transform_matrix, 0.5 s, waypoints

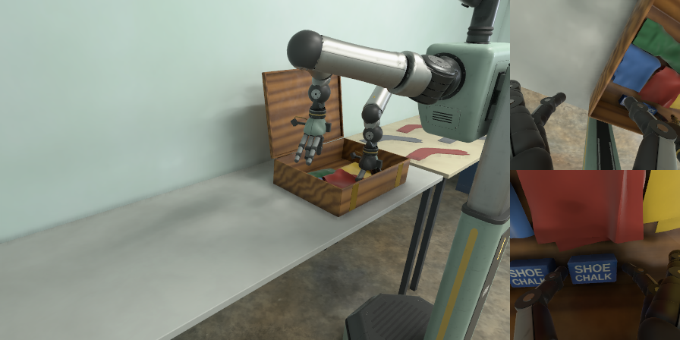R 343 -3 33, -4 1 -100, 0 -100 -1, 84, tips 0 -52 145, 23 102 129, 0 50 147, -23 100 132. L 409 283 221, 0 0 -100, 34 -94 0, 90, tips 0 55 145, 23 -103 129, 0 -53 147, -23 -102 129. Base. Camera -362 1212 684, 70 -59 -41, -64 -77 2
right matrix: 0.999 0.005 -0.036 0.343 0.005 -1.000 0.007 -0.003 -0.036 -0.007 -0.999 0.033; gripper: 0.084; thumb: 0.000 -0.052 0.145; index: 0.023 0.102 0.129; middle: 0.000 0.050 0.147; ring: -0.023 0.100 0.132
left matrix: 0.941 0.338 -0.003 0.409 0.338 -0.941 0.003 0.283 -0.002 -0.004 -1.000 0.221; gripper: 0.090; thumb: 0.000 0.055 0.145; index: 0.023 -0.103 0.129; middle: 0.000 -0.053 0.147; ring: -0.023 -0.102 0.129
base: 0.000 0.000 0.000

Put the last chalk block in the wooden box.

right matrix: 0.999 -0.030 -0.040 0.350 -0.030 -1.000 0.002 -0.013 -0.040 0.000 -0.999 0.123; thumb: 0.000 -0.053 0.145; index: 0.023 0.102 0.130; ring: -0.023 0.103 0.129
left matrix: 0.941 0.338 -0.003 0.408 0.338 -0.941 0.003 0.283 -0.002 -0.004 -1.000 0.222; ring: -0.023 -0.103 0.129
